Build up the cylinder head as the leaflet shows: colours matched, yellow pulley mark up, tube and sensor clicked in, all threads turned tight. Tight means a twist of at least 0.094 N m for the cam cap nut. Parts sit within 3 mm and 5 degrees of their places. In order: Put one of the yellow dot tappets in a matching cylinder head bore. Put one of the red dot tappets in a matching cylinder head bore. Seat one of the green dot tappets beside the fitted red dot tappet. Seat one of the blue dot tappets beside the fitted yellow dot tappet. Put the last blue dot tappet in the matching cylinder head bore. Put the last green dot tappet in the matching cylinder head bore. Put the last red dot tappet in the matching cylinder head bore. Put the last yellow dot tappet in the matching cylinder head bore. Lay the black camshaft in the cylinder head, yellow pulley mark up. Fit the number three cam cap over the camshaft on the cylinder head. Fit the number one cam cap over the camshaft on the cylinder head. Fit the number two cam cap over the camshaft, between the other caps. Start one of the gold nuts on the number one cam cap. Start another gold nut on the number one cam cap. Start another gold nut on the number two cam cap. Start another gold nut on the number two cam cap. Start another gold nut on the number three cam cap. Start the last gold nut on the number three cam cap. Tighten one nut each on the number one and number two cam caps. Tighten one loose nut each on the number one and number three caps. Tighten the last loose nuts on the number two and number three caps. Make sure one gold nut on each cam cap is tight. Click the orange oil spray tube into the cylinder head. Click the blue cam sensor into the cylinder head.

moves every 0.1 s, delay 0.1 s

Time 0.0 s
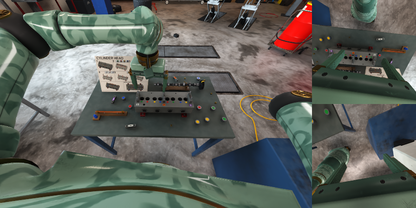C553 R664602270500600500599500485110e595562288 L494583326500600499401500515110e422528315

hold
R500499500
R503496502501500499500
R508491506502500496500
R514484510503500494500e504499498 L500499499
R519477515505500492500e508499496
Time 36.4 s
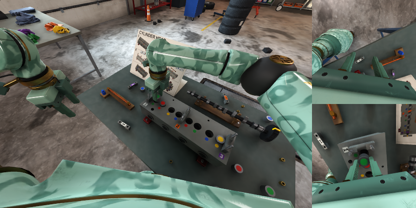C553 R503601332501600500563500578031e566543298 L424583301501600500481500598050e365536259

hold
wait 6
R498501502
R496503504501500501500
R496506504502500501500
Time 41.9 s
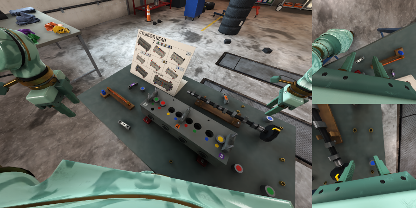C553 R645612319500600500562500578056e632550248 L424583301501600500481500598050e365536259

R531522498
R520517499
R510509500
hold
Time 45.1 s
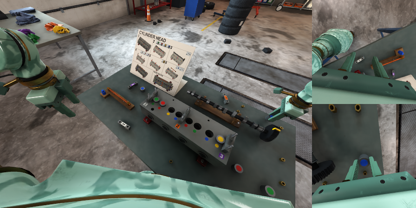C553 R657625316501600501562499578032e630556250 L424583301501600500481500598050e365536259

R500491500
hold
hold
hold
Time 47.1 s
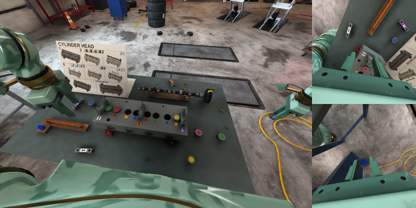C553 R657620316500600501562499578032e630553250 L424583301501600500481500598050e365536259

hold
hold
hold
hold
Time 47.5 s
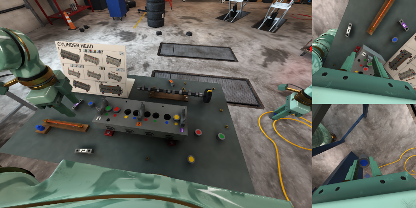C553 R657620316501600501562499578032e631553249 L424583301501600500481500598050e365536259

hold
R492497499500499500500
R482494499500498500500
R468490498500497500500
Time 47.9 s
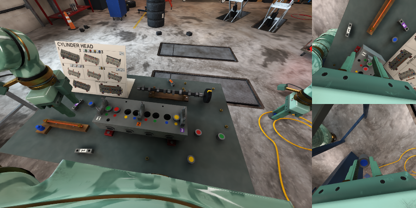C553 R655620316501600501562499579032e631552249 L424583301501600500481500598050e365536259

R456486497500496500500
R448485496499494501500
R446484496499494501500
R446484497499494501500
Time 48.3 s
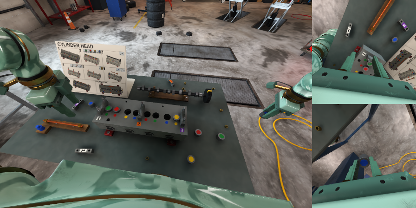C553 R637614315501600501556498583032e633550244 L424583301501600500481500598050e365536259

R447484497500494501500
R446484497500494501500
R446484497499495501500
R446483497499495501500
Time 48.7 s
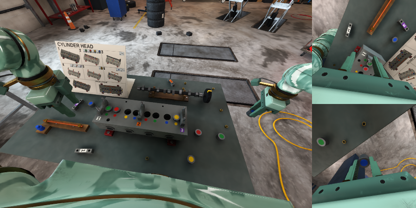C553 R615608314501600502549498587032e634548244 L424583301501600500481500598050e365536259

R446484497499494500500
R445484497500494500500e491493523
R445484497500494500500
R446483497500494501500
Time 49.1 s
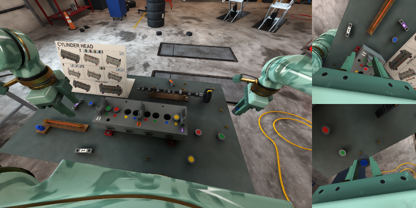C553 R592602313501600501542498591032e631547251 L424583301501600500481500598050e365536259

R447484497499494501500
R446484497499494501500
R447484497500494500500
R447484497500495500500
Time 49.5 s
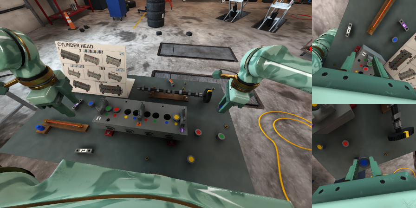C553 R572596312500600501535499594032e625544263 L424583301501600500481500598050e365536259

R447483497500495500500
R446484497500494501500
R446485497500494501500
R446488497500494500500
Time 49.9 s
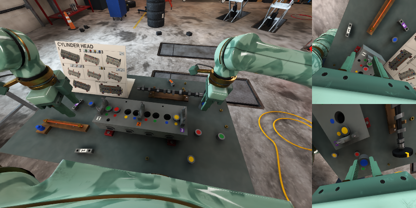C553 R547589311500600501526499596032e613538277 L424583301501600500481500598050e365536259

R447493497500494500500
R447504497500494501500
R450516497500495501500e459514522
R459526498500496501500
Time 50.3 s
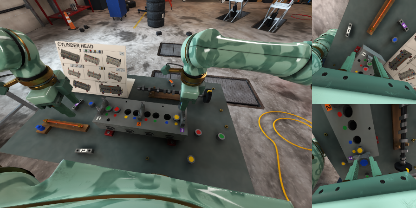C553 R525588310500600501518499598032e596535289 L424583301501600500481500598050e365536259

R468531498500497501500
R481527499501498501500
R492519499
R499510500
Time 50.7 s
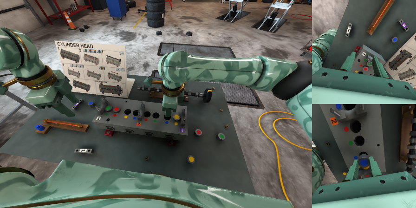C553 R513599309500600501515499599032e584543294 L424583301501600500481500598050e365536259

R500504500500500500500
hold
hold
R501499499
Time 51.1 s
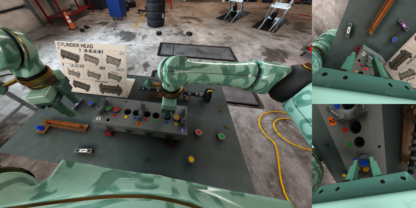C553 R513601310500600501515499599032e583545294 L424583301501600500481500598050e365536259

hold
hold
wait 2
R502503498
R503508497501500501500
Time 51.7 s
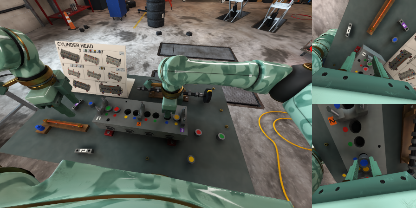C553 R513601309500600501515499599032e584545294 L424583301501600500481500598050e365536259

R502511497
R501511498
R500511499
R501511500
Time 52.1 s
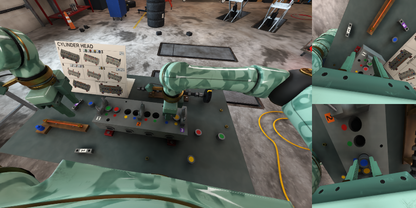C553 R514605309499600502515498599032e585548293 L424583301501600500481500598050e365536259

R501507500
hold
hold
hold
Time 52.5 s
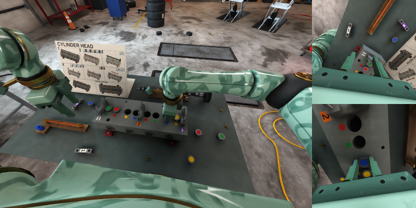C553 R514608309499600502515498599032e585551293 L424583301501600500481500598050e365536259

R501500499500499500514 L497504505500501500505
R501498499 L494511511500503500500
R502492499500500500500 L488521520500505500500
R503483499 L484528528500507500500
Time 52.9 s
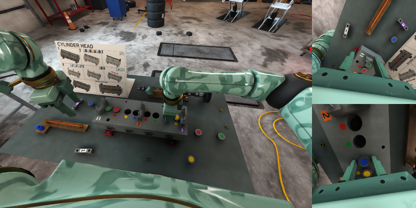C553 R514608309499600502514498599046e585551293 L423585304501600500483500598055e365536260

R511471495500502500500e511480498 L480532534500508501500
R522463492500503499500e520473494 L480533535501509501500
R534465487499504499500e530472488 L480534535501509500500
R542472484499505499500e539477481 L480534535501509500500
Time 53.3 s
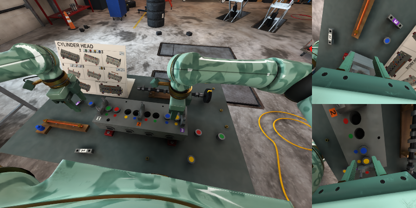C553 R520595306499600502517498599046e590543292 L414600319501600499495501600055e367537264

R547481482499506499500e543485475 L479534535501509501500
R550489480499506499504 L479534536501509501500
R552494479499507500500 L481532533501508500500
R552494480499507500500 L483528529502507500500
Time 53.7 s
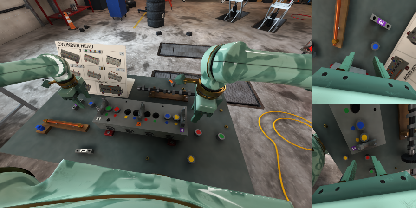C553 R537589300500600502524498597046e607536282 L407613332500600499507501600055e370539273

R551494480499506500500 L488520521502506500500
R552494479499506499500 L492512514
R551494480500506499500 L496505506
R551494480500507499500 L499501502501501501500
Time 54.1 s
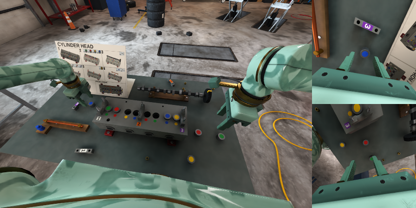C553 R558587292499600502533499594050e625535263 L402622341501600500515500599055e374541279

R551495480499507500500
R551495480499506500500 L500499500500500500500
R548495481500506500500
R543495483500505499500
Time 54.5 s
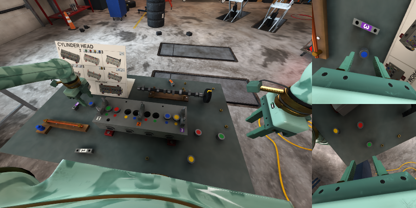C553 R582584283499600502542499591050e636536238 L401623342500600500515500599055e374541279

R532496488499504499500
R520498493
R509499497500501500500 L500500500
hold
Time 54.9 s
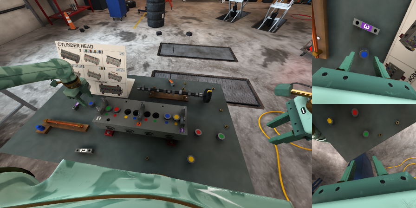C553 R593583278500600501546499589050e638537222 L401623342500600500515500599055e374541279

R501500499
hold
hold
hold
L501507500
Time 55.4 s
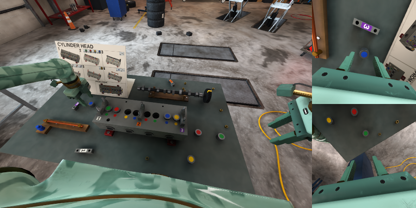C553 R594583278500600501547499588050e638537221 L401623341500600500515500599055e374541279

L502515500
L502519500
L501516501
L501509500
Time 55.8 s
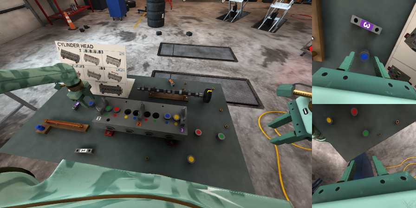C553 R594583278500600501547499588050e638537221 L402628342500600500515500599055e375543281

hold
hold
hold
L500500500500500500460
L500500500500500500460
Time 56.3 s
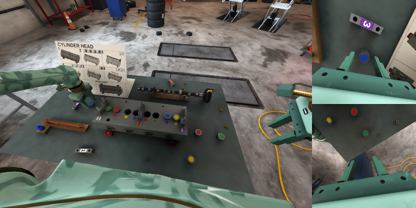C553 R594583278500600501547499588050e638537221 L402630342500600500515500599055e376544282

L500500500500500500460
L500499500500500500490
L501495499500500500490
L503488499500500500490
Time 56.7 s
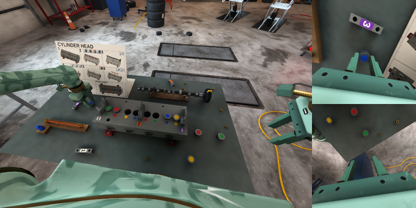C553 R594583278500600501547499588050e638537221 L402630342500600500515500599032e376544282

L511478499
L524469500e502487504
L534462500
L537460499
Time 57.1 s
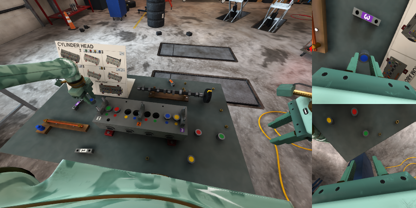C553 R594583278500600501547499588050e638537221 L407622342500600500515500599032e376541281

L539460498
L539461498
L542465496
L545471492
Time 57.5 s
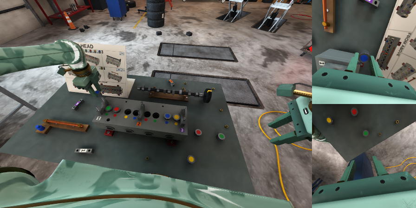C553 R594583278500600501547499588050e638537221 L425604341500600500515500599032e379535286

L549476487e517483517
L548482482e519483517
L548486477e519484517
L548488475
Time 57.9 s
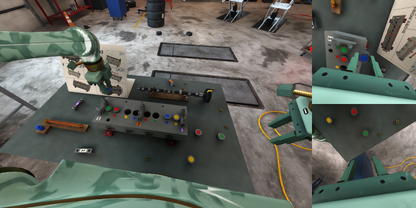C553 R594583278500600501547499588050e638537221 L445595335499600500515500599032e385528292

L547488473
L546487470
L543490467
L541495465500500499500
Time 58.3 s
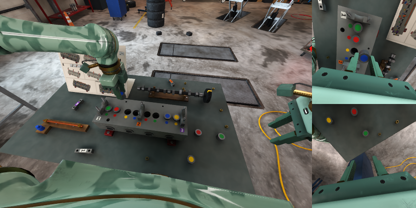C553 R594583278500600501547499588050e638537221 L462590325499600500515500599032e395522299

L532508471
L518526483
L507534493
L501527498
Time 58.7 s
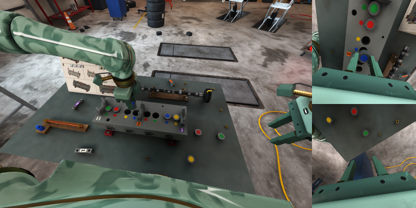C553 R594583278500600502547499588050e638537221 L475594314499600500515500599032e405521305

L500515499
hold
L500500500
hold
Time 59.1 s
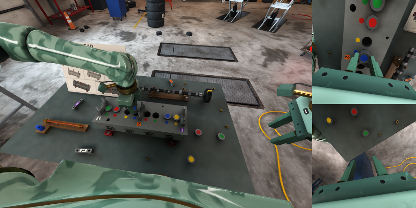C553 R594583278500600502547499588050e638537221 L475602313500600500515500599032e406525307

hold
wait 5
L502502499500500501500
L504505499
L503508500500500501500
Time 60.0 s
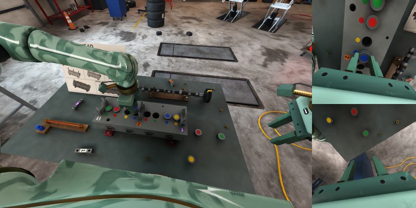C553 R594583278500600501547499588050e638537221 L476602313499600500515500599032e407525307

L502509500
L501509499
L500509499
L499509500
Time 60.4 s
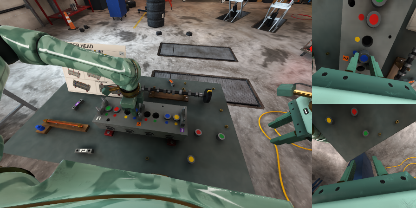C553 R594583278500600501547499588050e638537221 L477606313499600500515500599032e409528308

L499507500
L500504500
hold
hold
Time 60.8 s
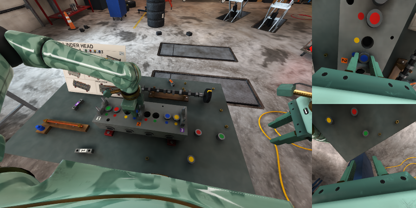C553 R594583278500600501547499588050e638537221 L476609313499600500515500599032e409530309

hold
R498505502500499499506 L500499499500500500514
R496513505500497499500 L500498499
R492525510500494500500 L500493500
R489534514500491501500 L499484500
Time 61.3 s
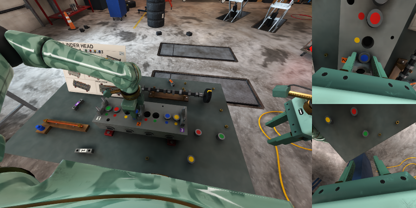C553 R593585279500600501545499589056e638537223 L477608313499600500515500599046e409529309

R487540516500490500500 L498470500
R486543517500489500500 L495460499
R485544517501489500500 L483461496500497500500
R486542517501489500500 L468471492500493500500
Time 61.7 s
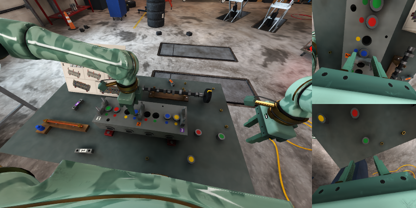C553 R588601286500600500532500595056e637542233 L476597313499600500515500599046e406522306

R486539516501490500500 L456481489499491500500
R488534514501491500500 L450488488499490500500
R492524510501493500500 L449492488499490500500
R496515506501496500500 L449493488500490500504
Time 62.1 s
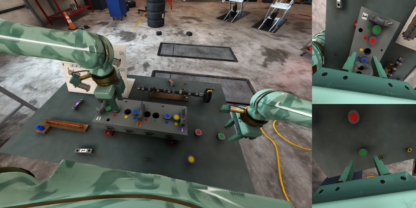C553 R583618293500600501518499598056e634549243 L460588309500600500504500600046e390519294

R498507502 L450493487500490501500
L450493488500490501500
R500500500500500500500 L453493489499491501500
R500499500 L458495490499492500500
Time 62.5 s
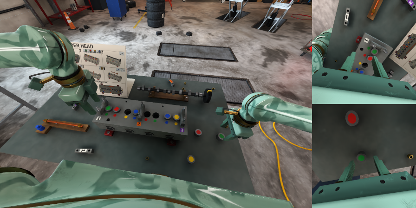C553 R582622294500600501514498599056e633551245 L439585305500600500490500599050e373526275

L470497493499494501500
L481498495500496501500
L491499498500498501500
hold
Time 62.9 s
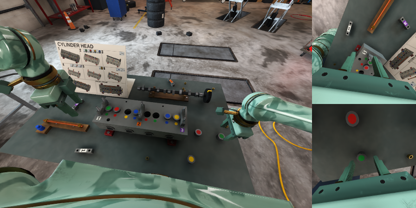C553 R582622294500600501514499599056e633551246 L426583302501600500481500598050e366534261

hold
hold
R500507498
R499515496
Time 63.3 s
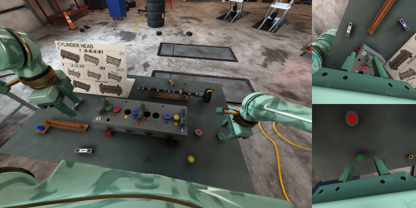C553 R582622294500600501514499599056e633551245 L425583301500600500480500598050e365534260

R499517495
R499514496
R499509497
hold
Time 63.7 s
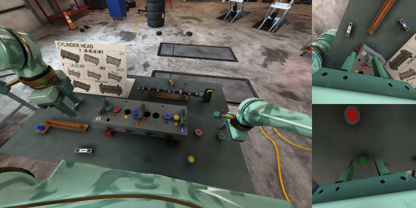C553 R581627293500600501514499599056e632554245 L425583301500600499480501598050e365534261

R500500499
R500499499500500501460
R500500500500500501460
R500500500500500500460
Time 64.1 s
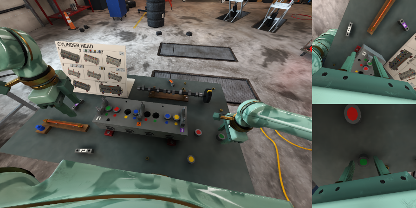C553 R581629293500600501514499599056e632554245 L425583301500600500480500598050e365534261

R500500500500500500490
R500499500500500500490
R498493500500500500490
R494484501e500491505
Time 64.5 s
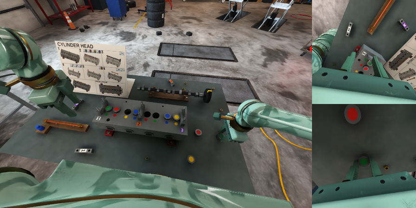C553 R581629293500600501514499599031e632554245 L425583301500600499480501598050e365534261

R483474503
R472468506
R464465508
R462464509
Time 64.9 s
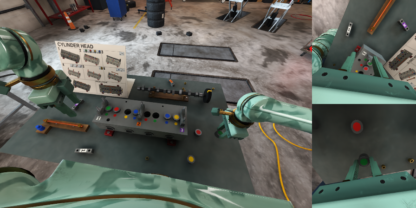C553 R576621294500600502514499599031e631551250 L425583302500600500480500598050e365534261

R462463508
R462463507
R462463508
R461464508
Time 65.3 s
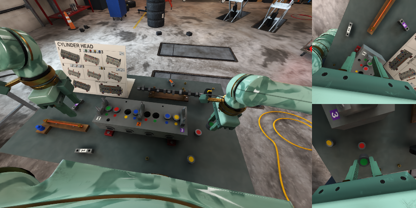C553 R559604297500600502515499599031e623544265 L425583301500600499480500598050e365534261

R461465508500500500500
R459467509
R455475510
R452486510500500500500
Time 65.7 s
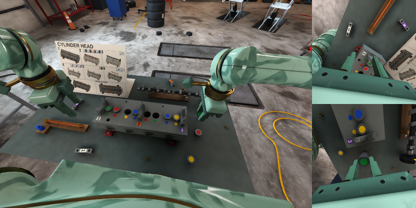C553 R542590301500600501515499599031e611533279 L425583301500600500480500598050e365534261

R451497511
R450507511
R451517511 L500499499
R453523510
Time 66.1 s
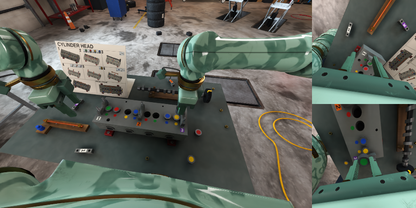C553 R522587306500600501515499599031e592529290 L425583301500600499480500598050e366534261

R459524509e461522513
R464523508
R476519506
R487515503
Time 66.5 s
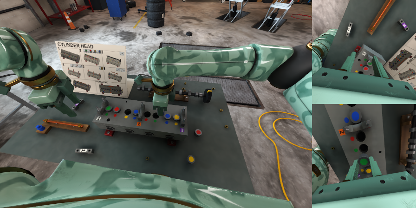C553 R504597310500600501515499599031e574536296 L425583301500600500480500598050e366534260

hold
R500503500
hold
hold
